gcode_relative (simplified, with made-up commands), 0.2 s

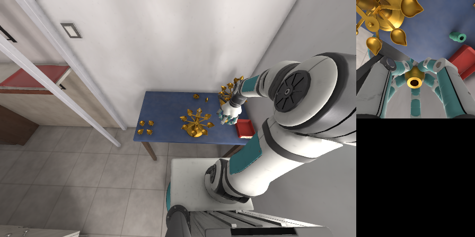R 414 -115 222, 0 0 -100, -37 -93 0, 30, tips 0 -22 147, 19 -6 146, 12 19 147, -15 21 146, -23 -7 147. Base. Camera 12 185 846, 55 -1 -83, -1 -100 0

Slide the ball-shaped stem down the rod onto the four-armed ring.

G91 G1 X9.6 Y32.1 Z30.7 A0.1 B0.0 C0.4 S15.9
